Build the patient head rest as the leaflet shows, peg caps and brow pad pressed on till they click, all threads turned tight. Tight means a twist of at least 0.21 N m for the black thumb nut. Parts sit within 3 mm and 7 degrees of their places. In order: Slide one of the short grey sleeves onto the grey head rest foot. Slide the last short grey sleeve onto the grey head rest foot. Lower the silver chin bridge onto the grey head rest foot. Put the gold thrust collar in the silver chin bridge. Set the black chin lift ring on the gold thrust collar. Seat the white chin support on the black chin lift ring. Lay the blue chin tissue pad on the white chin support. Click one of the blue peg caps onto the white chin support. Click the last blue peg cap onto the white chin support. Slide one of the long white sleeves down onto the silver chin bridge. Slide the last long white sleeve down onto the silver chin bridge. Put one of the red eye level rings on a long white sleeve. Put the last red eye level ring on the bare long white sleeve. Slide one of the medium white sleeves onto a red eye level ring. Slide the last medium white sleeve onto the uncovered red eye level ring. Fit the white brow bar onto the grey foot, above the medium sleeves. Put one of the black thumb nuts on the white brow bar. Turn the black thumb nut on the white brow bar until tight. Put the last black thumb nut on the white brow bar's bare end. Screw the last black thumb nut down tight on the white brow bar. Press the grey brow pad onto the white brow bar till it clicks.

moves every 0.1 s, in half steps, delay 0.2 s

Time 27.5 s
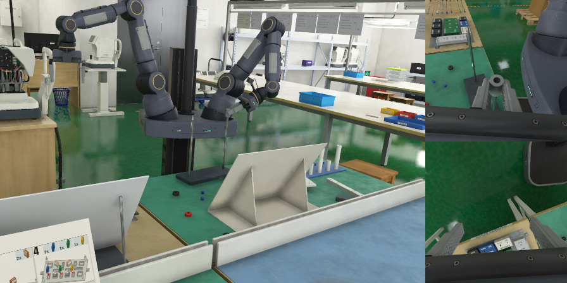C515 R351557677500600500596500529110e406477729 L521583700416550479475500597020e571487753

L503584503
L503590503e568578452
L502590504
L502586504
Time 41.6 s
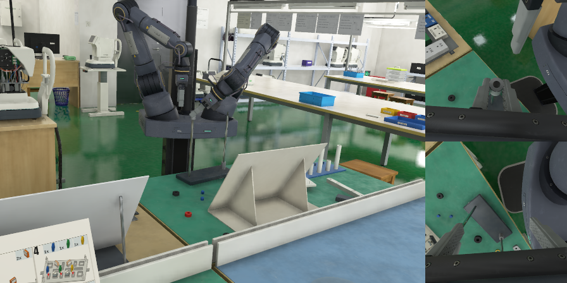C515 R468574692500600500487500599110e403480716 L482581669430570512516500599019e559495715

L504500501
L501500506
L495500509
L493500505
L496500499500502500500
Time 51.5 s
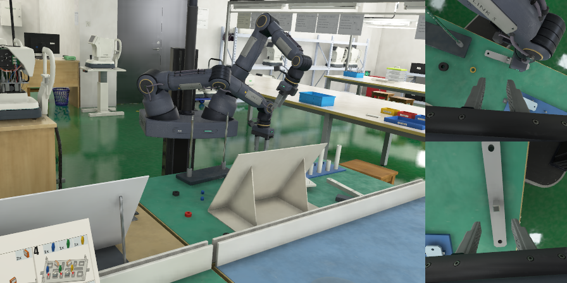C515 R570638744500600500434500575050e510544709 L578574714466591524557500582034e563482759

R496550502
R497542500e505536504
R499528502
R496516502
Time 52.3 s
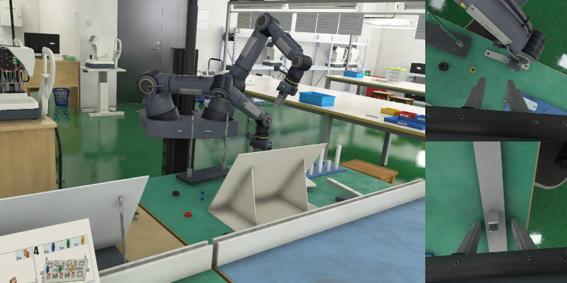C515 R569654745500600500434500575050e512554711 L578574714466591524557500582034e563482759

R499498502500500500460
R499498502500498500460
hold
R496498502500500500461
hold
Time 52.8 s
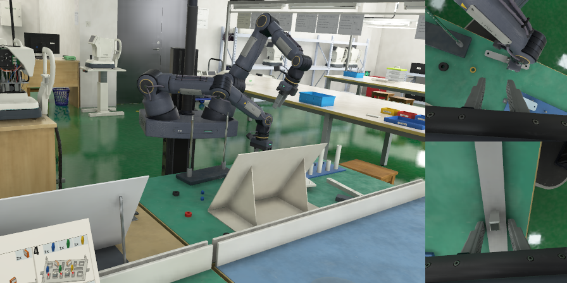C515 R570654745500600500433500574032e512554711 L578574714466591524557500582034e563482759

hold
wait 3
R499482502
R498462499
R495434491
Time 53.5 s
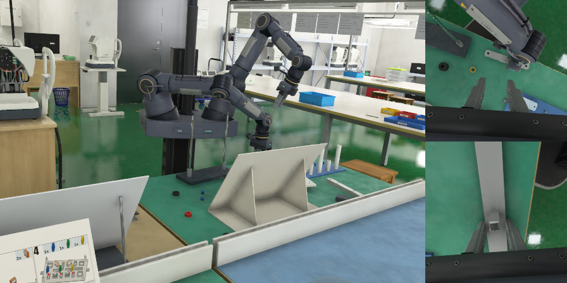C515 R570654745500600500433500575031e512554711 L578574714466591524557500582034e563482759

R485418480
R476412460
R467420442e464440440
R462424433e456446433
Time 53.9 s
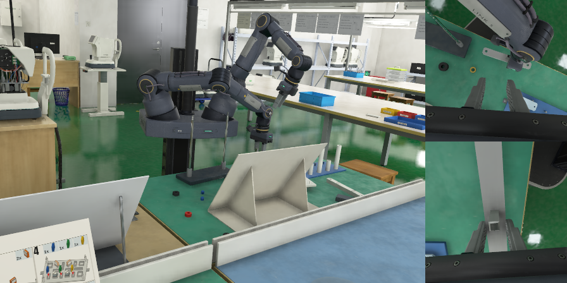C515 R568641742500600500433500575031e509545707 L578574714466591524557500582034e563482759

R460426429
R460428429
R461428427
R461428424499502502500
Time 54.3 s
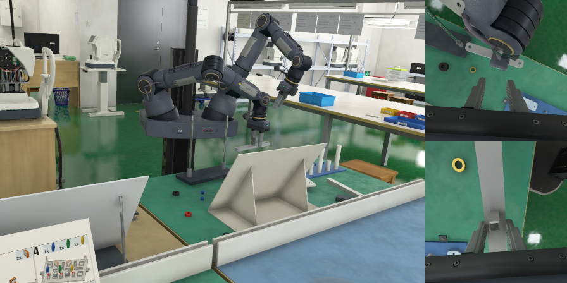C515 R561625728500600500433500574031e500531693 L578574714466591524557500582034e563482759

R461430424
R462432423
R463434421e437472457
R462434420
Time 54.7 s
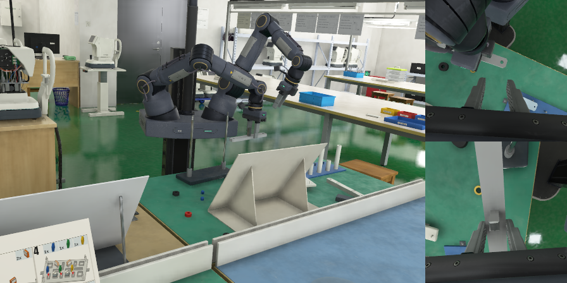C515 R553610712500600500434500575031e487521682 L578574714466591524557500582034e563482759

R462436420
R462434420
R459436423500502500500
R446436430
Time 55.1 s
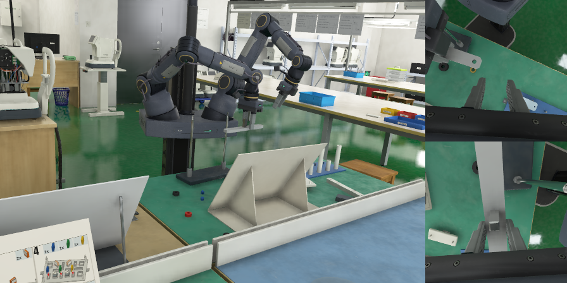C515 R545596694500600500434500575031e472514674 L578574714466591524557500582034e563482759

R433438446
R419444473e417466494
R408454502e412462501
R404468530e415458513
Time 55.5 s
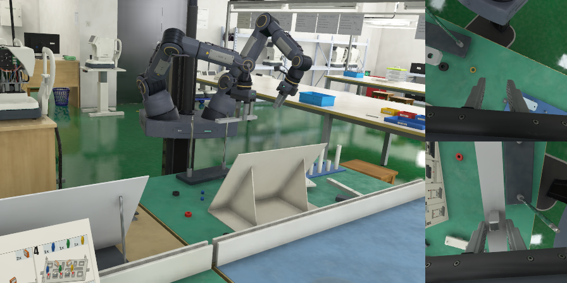C515 R534582679500600500435500576031e457507671 L578574714466591524557500582034e563482759

R408480549e424460523
R423490556500502500500
R436494554
R457498540
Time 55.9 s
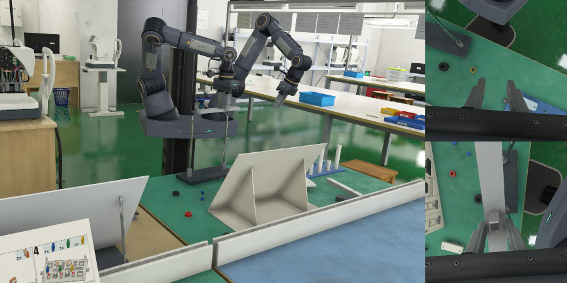C515 R514575684500600500435500576031e438498673 L578574714466591524557500582034e563482759

R473498527
R487498513
hold
hold
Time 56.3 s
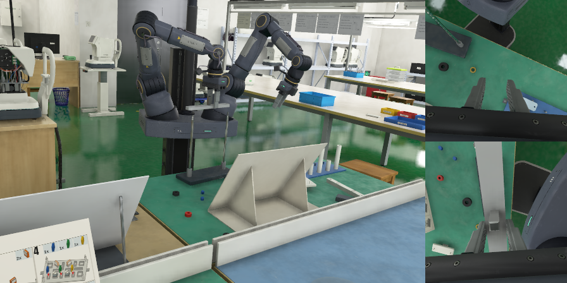C515 R504575692500600500435500576031e430494678 L578574714466591524557500582034e563482759

R499498502499500502500
hold
R503500497
R510504490500498500500
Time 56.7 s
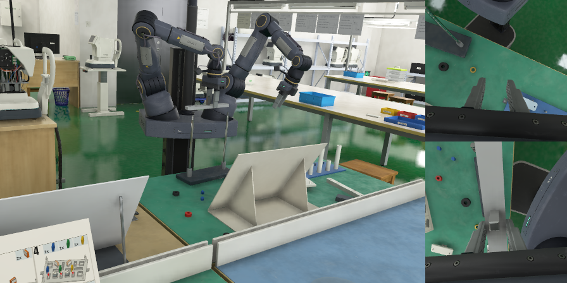C515 R503575693500600500435500576031e430493678 L578574714466591524557500582034e563482759

R515508484
R518512481
R511518486
R505524494
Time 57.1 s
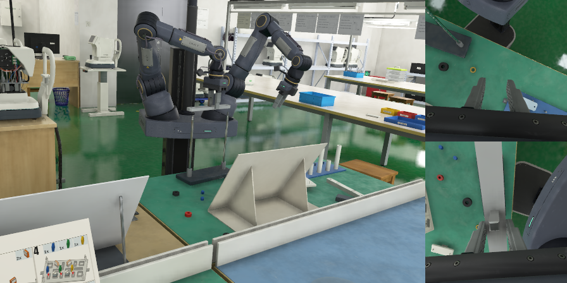C515 R506576690500600500435500576031e432495677 L578574714466591524557500582034e563482759

R499526502
R496522502
R496518502
R499514502
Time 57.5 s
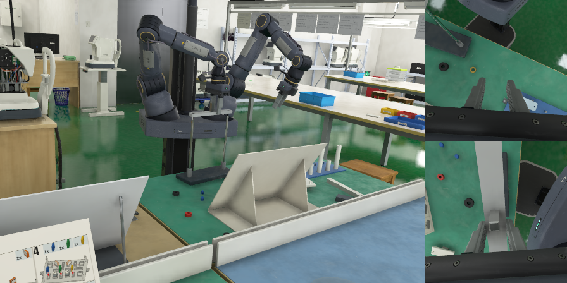C515 R508582688500600500435500576031e435497674 L578574714466591524557500582034e563482759

R499508502
hold
hold
hold
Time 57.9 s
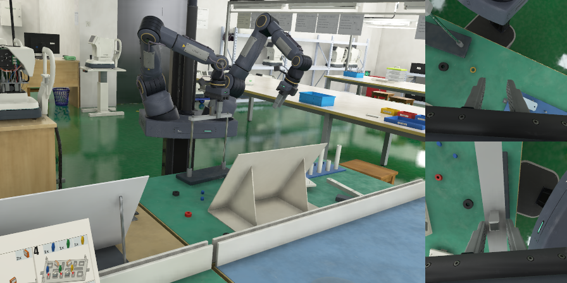C515 R508585688500600500435500576031e436498673 L578574714466591524557500582034e563482759

R499510502
R499528502e508516484
R499554502
R499574502
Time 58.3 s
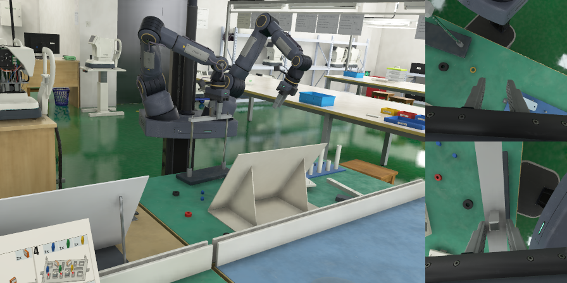C515 R508587688500600500435500576031e437499673 L578574714466591524557500582034e563482759

R497584503
R497586503
R497586503
R497584500
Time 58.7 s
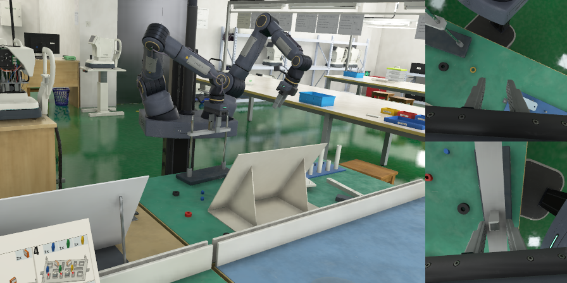C515 R508604688500600500435500576031e442505668 L578574714466591524557500582034e563482759

R497586500e537552476
R497584503500500500500
R497576503
R497564500
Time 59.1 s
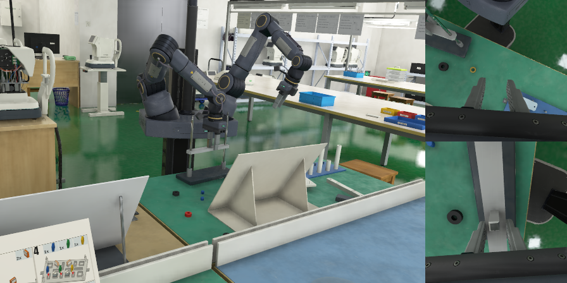C515 R508624688500600500435499576031e451515663 L578574714466591524557500582034e563482759

R497544500
R497528503
R499516502
R497512500500500500512
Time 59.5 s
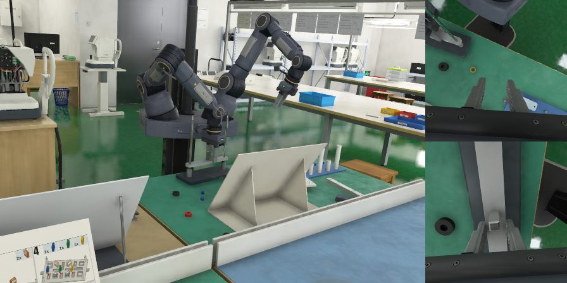C515 R508637688500600500435500576031e458524661 L578574714466591524557500582034e563482759

hold
hold
hold
hold
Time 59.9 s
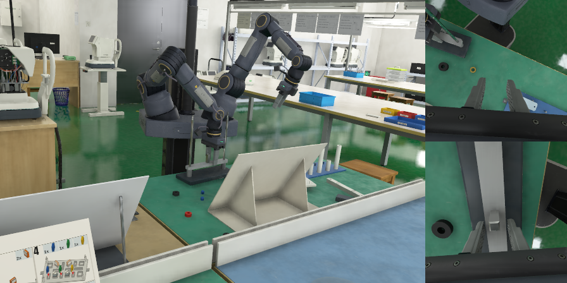C515 R508639688500600500435499576043e460526660 L578574714466591524557500582034e563482759

hold
R499482502 L493512497498500499514
R499464502 L486530491497502497500
R499440502 L477556487498506496500
R497424500500500500488 L472580480497508495500
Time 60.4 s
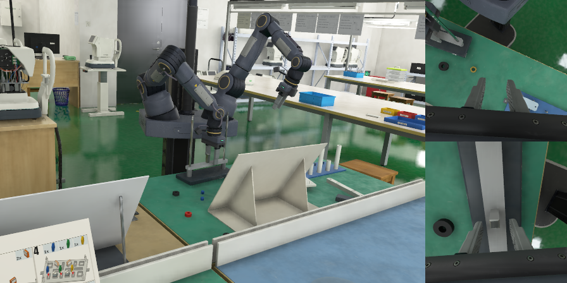C515 R508637688500600500435500576043e459525661 L577576713467591523557500582034e563482759

R502430494501498498500e462468505 L471590476495506493500
R510444485501496498500e467484499 L466596475495508493500
R522470464503492497500 L466594475495508493500e538534443
R528490443504486495500 L467594474494508495500e539540439
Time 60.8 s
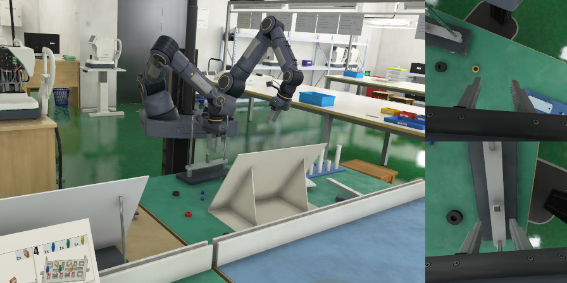C515 R508622687500600501434500575041e452516663 L572594708471593523562500579048e568485751

R517506421508476494500 L467596474494508495500e533546431
R499518409509470492500 L466598475494508495500
R476526409510468490500 L466596475495506493500
R461532414512466492500 L469592475495506493500
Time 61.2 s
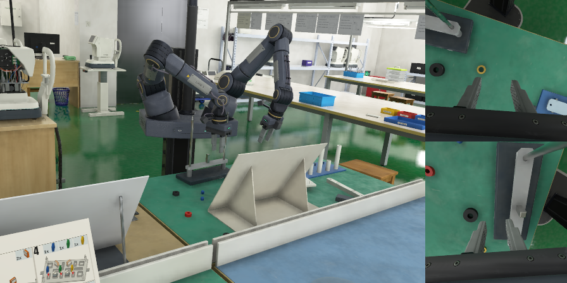C515 R513621673504600506424499565031e446520659 L565615703476595521567500575048e576494737

R454536417512466492500 L472580477494508495500
R454538417511470493500 L477566481495506496500
R460540419509474495500 L483544489497502497500
R469540421509476495500 L491526495497502497500
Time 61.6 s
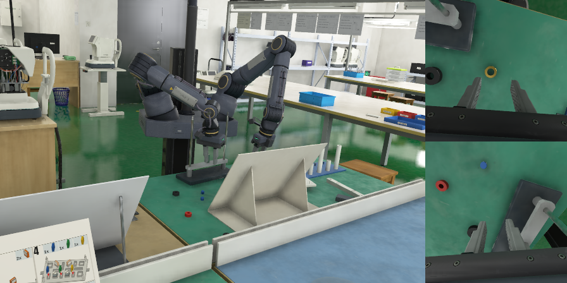C515 R505629654507598516411499545031e433533652 L558635697481596519571500571048e579506720

R480536430505480497500e496560489 L496512499
R489528444504486498500e506552492
R495520462503492500500 L499498502
R499512476500496500500
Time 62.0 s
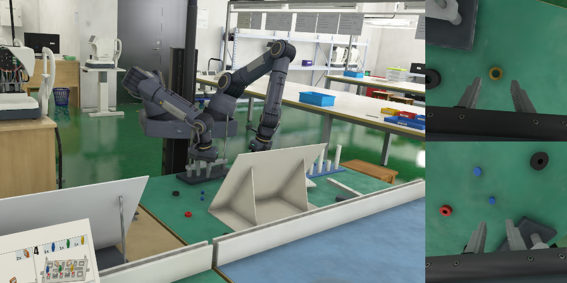C515 R499637637507597524404500530031e428546649 L557640696482597518571500570048e578511713

R500504490
hold
hold
hold
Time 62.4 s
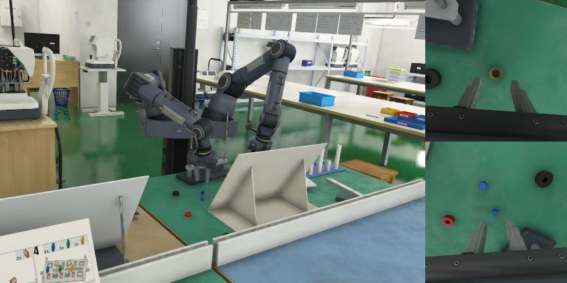C515 R499640633506597525404499527031e430551648 L557640696482597518571500570048e578511713

hold
hold
L502500501
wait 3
L496508502
L493520505
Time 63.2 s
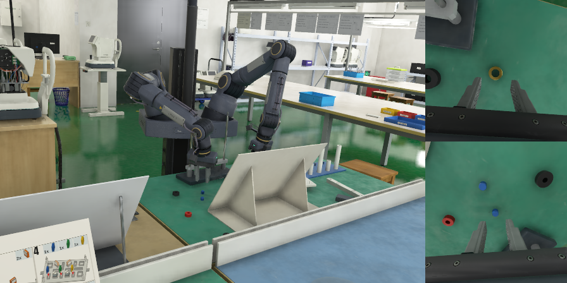C515 R499640633506597525404499527031e430551648 L557640696482597518571500570048e578511713

L491536508
L490546510
L491542511500500500500
L492532509
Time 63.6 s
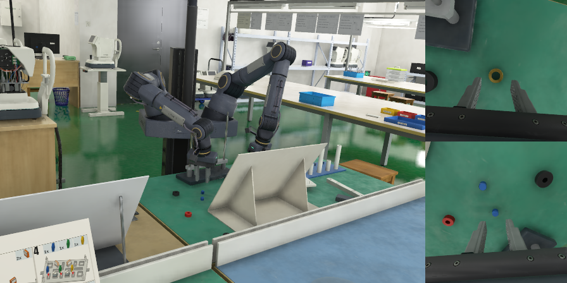C515 R499640633506597525404499527031e430551648 L556645697482597518571500570048e578515710

L496520505
R499498502 L497512503
L497504503
hold
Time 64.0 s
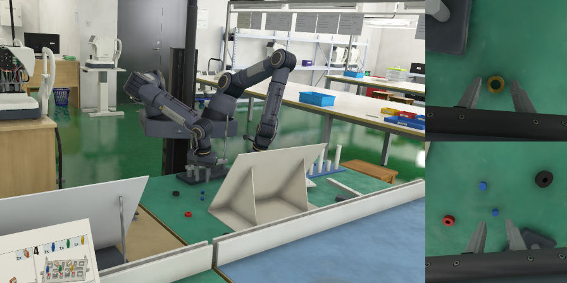C515 R499640633506597525404499527031e430551648 L555653698482597519571500570048e578521706

hold
L499498502500500500460
L499498502500500500460
L499500502500500500460
hold
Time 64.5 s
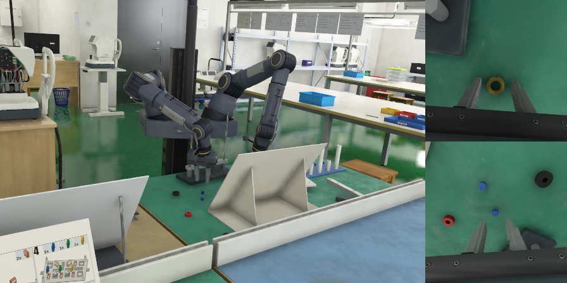C515 R499639633506597525404499527031e430551648 L554653698482597519571500570048e578521705

L499498502500500500467
hold
hold
hold
L499484502
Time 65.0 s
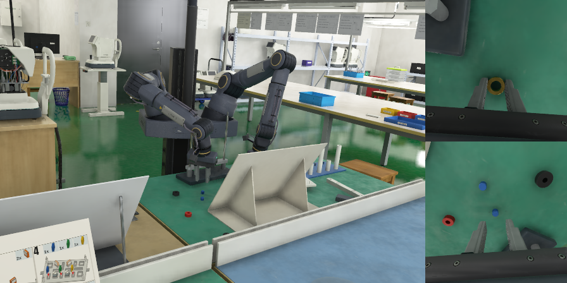C515 R499640633506597525404499527031e430551648 L554653698482597519571500570028e578521705

L498466499
L492446491500502500500
L484432482e489452530
L468434466500506500500e480460518
